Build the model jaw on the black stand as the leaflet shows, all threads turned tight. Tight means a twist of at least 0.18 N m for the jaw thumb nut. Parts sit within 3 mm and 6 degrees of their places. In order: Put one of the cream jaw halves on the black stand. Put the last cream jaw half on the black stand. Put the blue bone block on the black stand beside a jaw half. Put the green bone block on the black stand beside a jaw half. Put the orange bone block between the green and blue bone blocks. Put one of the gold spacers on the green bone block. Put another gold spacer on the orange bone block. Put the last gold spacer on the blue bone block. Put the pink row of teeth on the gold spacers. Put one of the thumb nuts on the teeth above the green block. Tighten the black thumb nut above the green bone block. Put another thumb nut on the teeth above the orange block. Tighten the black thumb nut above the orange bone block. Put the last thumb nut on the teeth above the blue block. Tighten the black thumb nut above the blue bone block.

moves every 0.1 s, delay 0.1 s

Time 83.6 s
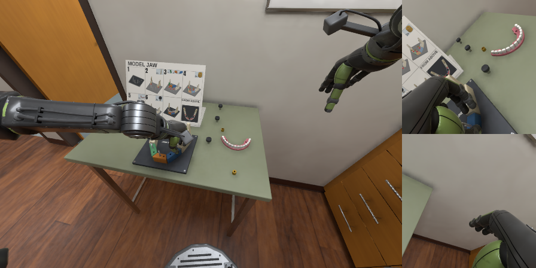C544 R590550338500600500546500589096t515488623i521606624m504606625r487607622l472604602e627535267 L485593332498600503459502409027t515474624i523431626m506431625r490460566l479461559e398533292 E497544

L563499486499512499500e551497527
L562499486499512499500e553500523
L562500487499512499500e554501519
L562504487499512499500e555504515
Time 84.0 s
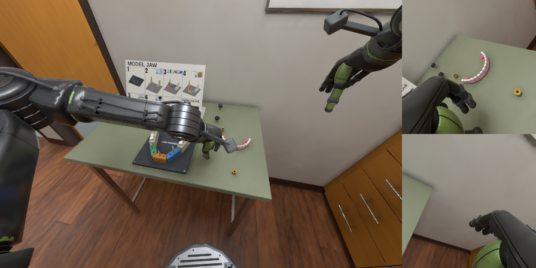C544 R590550338500600500546500589096t515488623i521606624m504606625r487607622l472604602e627535267 L509593327498600502445501416030t515475624i523431626m506431625r490460566l479461560e420531303 E497544

L551514489500510500500
L534527492500506499500
L517532495500503499500
L504526498
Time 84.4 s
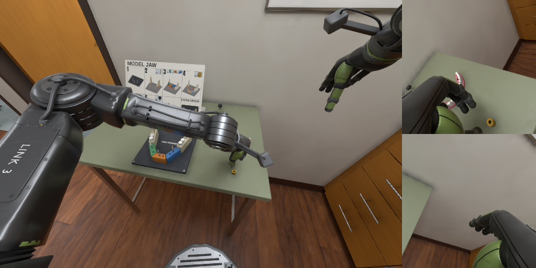C544 R590549338500600500546500589096t515488623i521606624m504606625r487607622l472604602e626535267 L532602322498600501434499425030t515476624i523431626m506431625r490460566l479461560e440536309 E497544

L499515499
L498506499
hold
hold
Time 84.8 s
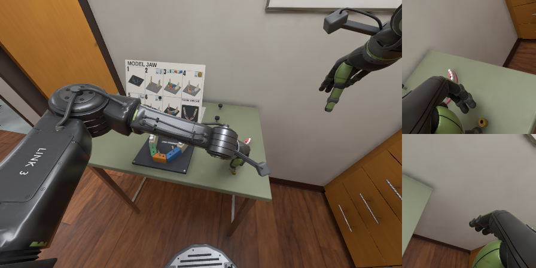C544 R590549338500600500546500589096t515488623i521606624m504606625r487607622l472604602e627535267 L533608322499600501433500426030t515476624i523431626m506431625r490460566l479461560e442541310 E497544

hold
L499509500t500497500i500502500m500501500
L499519501501501499500t500491499i500505499m500504499r500500498l500500499
L499523500t500496499i500503499m500502499r500500499l501500500e503513502
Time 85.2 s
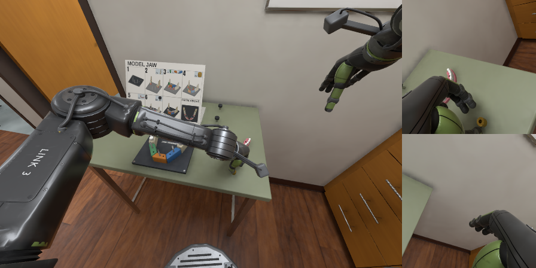C544 R590549338500600500546500589096t515488623i521606624m504606625r487607622l472604602e626535267 L533610323499600501433500426029t515475624i523431626m506431625r490460566l479461560e442542310 E497544

L498520500t500491498i500505499m500505499r500500498l500500499
L499511499t500503501i500499501m500500501r500500501l500500501
Li500499501
L499499499
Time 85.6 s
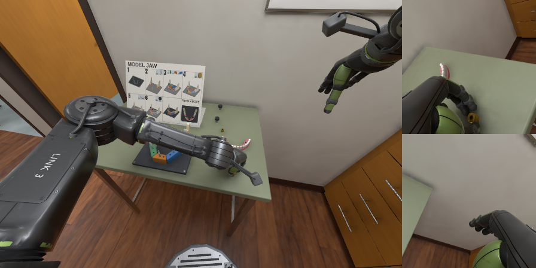C544 R590550338500600500546500589096t515488623i521606624m504606625r487607622l472604602e627535267 L533619323499600502432501426019t515469624i523435625m506435625r490460565l478461559e443548310 E497544

Lt500496500i500506500m500505500
hold
Lt500494500i500507500m500506500
Lt500496500i500506500m500505500
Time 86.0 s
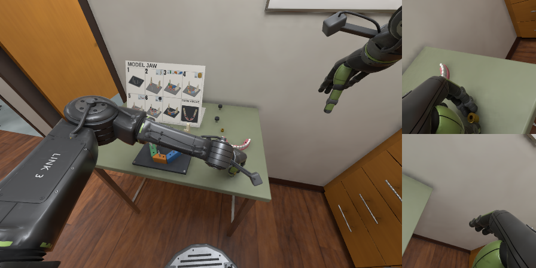C544 R590550338500600500546500589096t515488623i521606624m504606625r487607622l472604602e627535267 L533619323499600502432501426014t515468624i523439626m506438625r490460566l478461560e443548311 E497544

Lt500496500m500505500
Lt500498499i500503499m500501499
Lt500494498i499503498m500502498r500500499l501500499
Lt501489496i499505497m500503497r500500497l501500497
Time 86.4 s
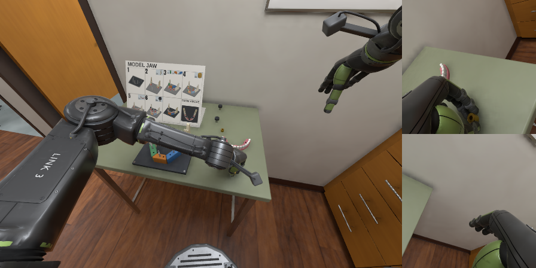C544 R590550338500600500546500589096t515488623i521606624m504606625r487607622l472604602e627535267 L533619323499600502433501426009t515466625i524442626m506442626r490460566l478461560e443548311 E497544

Lt501488496m500505498
Li499506498r500500497
Lr500500497l501499497
Lt501489497i499507498m500505498
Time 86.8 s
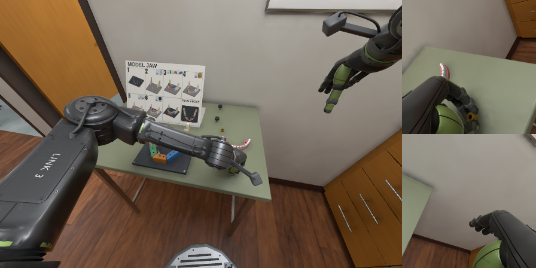C544 R590550338500600500546500589096t515488623i521606624m504606625r487607622l472604602e627535267 L533619323499600502433501426007t515464624i524442625m506442625r490460563l479461557e443548311 E497544

Lr500500497
L499497499t501488496m500506498r500500497l500500498
L498491499l500500498
L495482499t501487496r500499497l500500498
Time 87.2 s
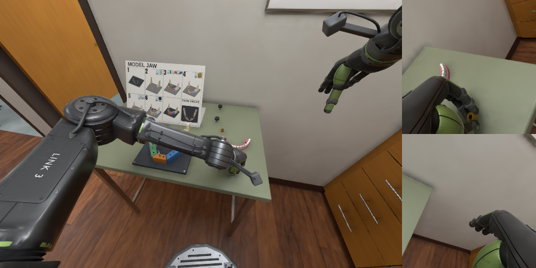C544 R590550338500600500546500589096t515488623i521606624m504606625r487607622l472604602e627535267 L533618323499600502433501426006t515464624i524443625m506442625r490460559l479460554e443548311 E497544

L484474498500503500500m499506497l500499498
L471468497500506500500t501487495i498507497
L460462498500508500500t502486495i498508497m499507496r499499499
L456459497500509500500l500499499e452471482
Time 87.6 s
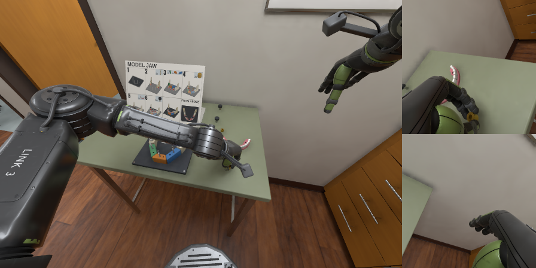C544 R590550338500600500546500589096t515488623i521606624m504606625r487607622l472604602e626535267 L524607322499600502428501430006t515464624i524443625m506442625r490459557l479459552e434541309 E497544

L460461497500508500500r500499499e458475480
L466467497499507500500m500506497r500498499e464481480
L476476498499505500500t501486495
L485484499500504500500
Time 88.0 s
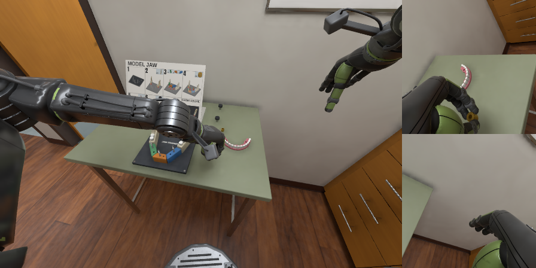C544 R590549338500600500546500589096t515488623i521606624m504606625r487607622l472604602e627535267 L510592322500600502422501438006t516464624i524443625m505442624r490458556l478458551e415530301 E497544

L492492499
hold
L498499499
hold
L499499499
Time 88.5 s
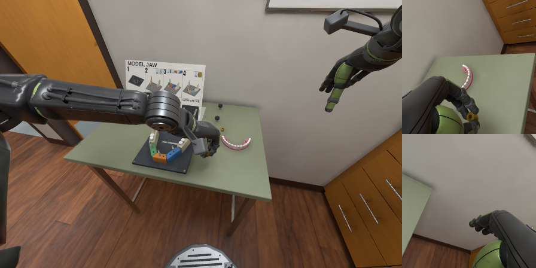C544 R590549338500600500546500589096t515488623i521606624m504606625r487607622l472604602e627535267 L506588321500600501419500441006t516464624i524443625m506442624r490457556l478458551e411529298 E497544

B502506497
B505516492
B508528486
B511538482
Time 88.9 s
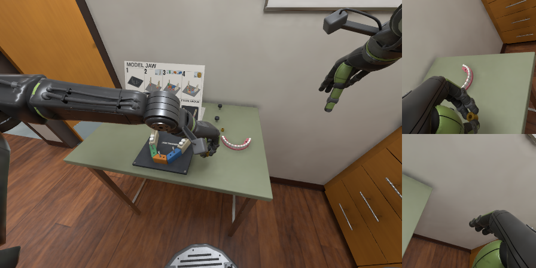C544 R589550338500600500546500589096t515488623i521606624m504606625r487607622l472604602e626535268 L505588322499600502419500441006t516464624i524443625m506442624r490457556l478458551e409529298 E497544

B514547477
B516553473
B518558471
B519562470
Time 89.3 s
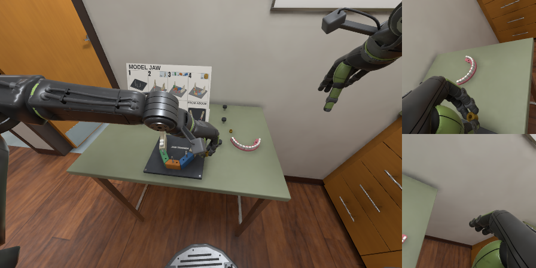C544 R589549338500600500546500589096t515488623i521606624m504606625r487607622l472604602e629535269 L505588322500600501420501441006t516464624i524443625m506442624r490457556l478458551e412529296 E497544

B520562469
B520561469
B518558471
B516553474
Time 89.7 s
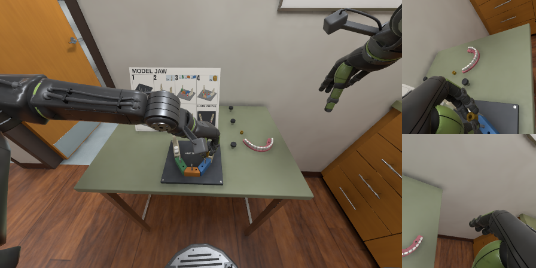C544 R590549338500600500546500589096t515488623i521606624m504606625r487607622l472604602e630535268 L506588322500600501420501441006t516464624i524443625m506442624r490457556l478458551e414529296 E497544

B513545478
B511536482
B508526487
B504514492
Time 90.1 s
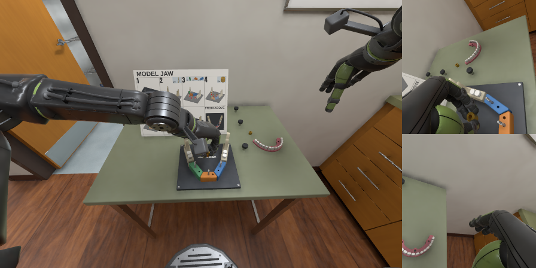C544 R591549338501600500546500589096t515488623i521606624m504606625r487607622l472604602e630535267 L506588321500600501420501441006t516464624i524443625m506442624r490457556l478458551e413529297 E497544

hold
L503499498500500501500
hold
hold
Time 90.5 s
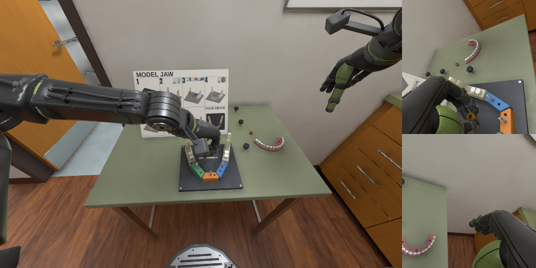C544 R590549337500600500546500589096t515488623i521606624m504606625r487607622l472604602e627535267 L506588321499600501419500441006t516464624i524443625m506442624r490457556l478458551e411529298 E497544

hold
hold
hold
hold
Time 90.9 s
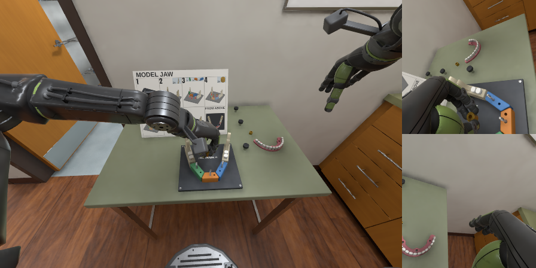C544 R590549338500600500546500589096t515488623i521606624m504606625r487607622l472604602e627535267 L505588321499600501420500441006t516464624i524443625m506442624r490457556l478458551e411529298 E497544

hold
hold
L493502499500501500500
L487506499500503500500
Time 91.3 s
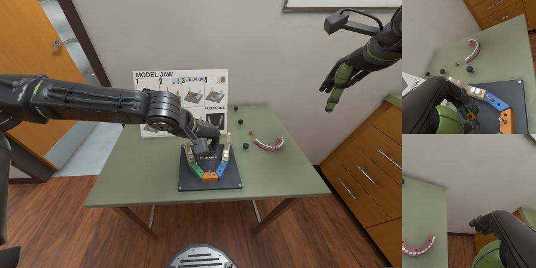C544 R590549338500600500546500589096t515488623i521606624m504606625r487607622l472604602e627535267 L505588321499600501419500441006t516464624i524443625m506442624r490457556l478458551e411529298 E497544

L481510499500504499500
L478512499499504499500
L484512499499504500500
L491511499
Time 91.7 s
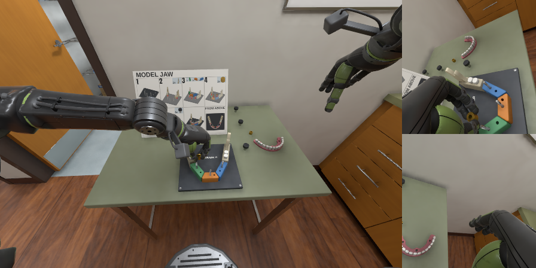C544 R590549338500600500546500589096t515488623i521606624m504606625r487607622l472604602e627535267 L499592321500600501417500445006t516464624i524443625m506442624r490457556l478458551e404533295 E497544

L497506499
Lt500485495i498509497m500505498
hold
L499499499
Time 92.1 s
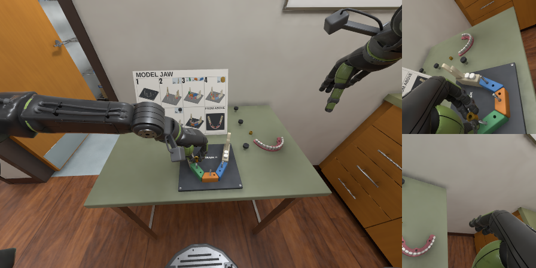C544 R590549338500600500546500589096t515488623i521606624m504606625r487607622l472604602e627535267 L497596321499600500415499447006t515463624i524443625m506442625r490457556l478458551e402535295 E497544

hold
L499500500
L500501500500500501500
L500502499
